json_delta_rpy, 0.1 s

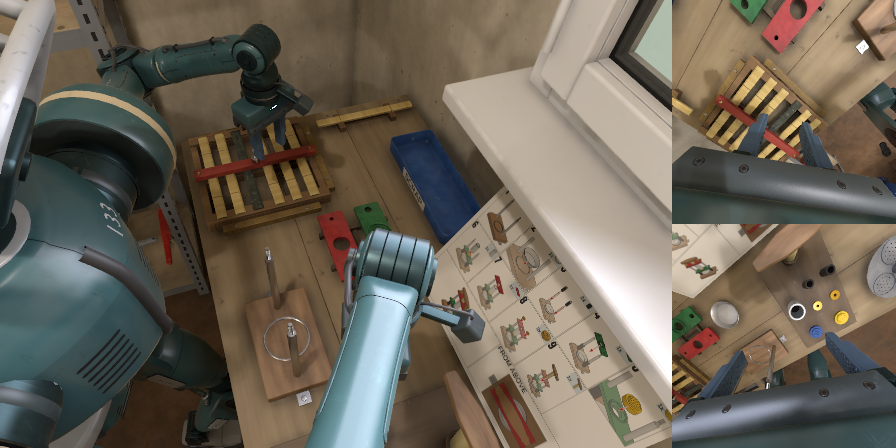R 416 -18 272, 0 0 -100, 0 -100 0, 110. L 229 430 193, 0 0 -100, -66 -76 0, 44. Base. Camera 364 -245 845, 0 60 -80, 100 2 1

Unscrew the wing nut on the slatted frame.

{"left": {"position": {"x": -7.6, "y": 13.6, "z": -11.5}, "rotation": {"roll": 0.1, "pitch": 0.1, "yaw": -3.9}}}
